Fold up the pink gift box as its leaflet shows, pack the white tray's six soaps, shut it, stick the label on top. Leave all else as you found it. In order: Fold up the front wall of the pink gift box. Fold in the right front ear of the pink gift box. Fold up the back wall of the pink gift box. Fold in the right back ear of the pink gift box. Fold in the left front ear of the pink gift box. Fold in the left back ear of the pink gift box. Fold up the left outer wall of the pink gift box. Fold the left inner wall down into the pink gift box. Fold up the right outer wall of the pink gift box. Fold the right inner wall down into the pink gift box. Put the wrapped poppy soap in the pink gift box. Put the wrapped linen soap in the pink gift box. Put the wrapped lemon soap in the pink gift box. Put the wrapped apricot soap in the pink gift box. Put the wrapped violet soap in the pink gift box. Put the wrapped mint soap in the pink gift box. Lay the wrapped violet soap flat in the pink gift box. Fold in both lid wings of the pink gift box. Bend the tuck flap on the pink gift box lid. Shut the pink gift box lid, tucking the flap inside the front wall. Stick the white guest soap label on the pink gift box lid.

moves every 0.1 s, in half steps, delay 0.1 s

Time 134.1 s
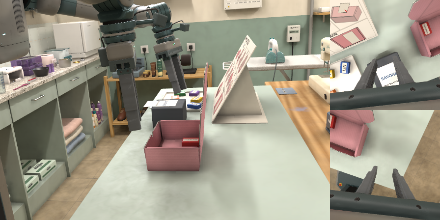C517 R481559419507600500506500400045e430470350 L511572543522597490458500409046e459506626

L551508663500524500500
L550516659499524498500e443480560
L543550635499520498500
L534578608501514497500
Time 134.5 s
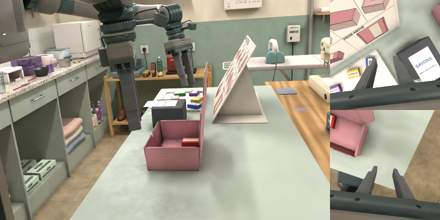C517 R481559419507600500506500400045e431470351 L520574571519597486444499417046e447502640

L519570563
L507538528
L501510506
hold
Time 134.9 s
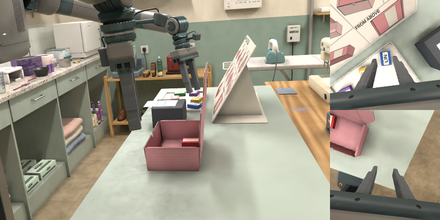C517 R482559419507600500506500400045e431470351 L525585585519597485439499421046e443505643

hold
hold
hold
L498498497
L497498495
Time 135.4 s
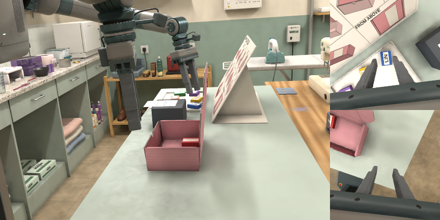C517 R481559419507600500506500400045e431470351 L525585585519597485439500420046e443505643

hold
hold
hold
hold
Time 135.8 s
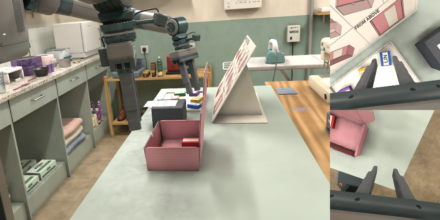C517 R481559419507600500506500400045e431470351 L525585585519597485439500420046e443505643

L501536497500502500500
L503570493500504500500
L501580495
L501560497500502500500
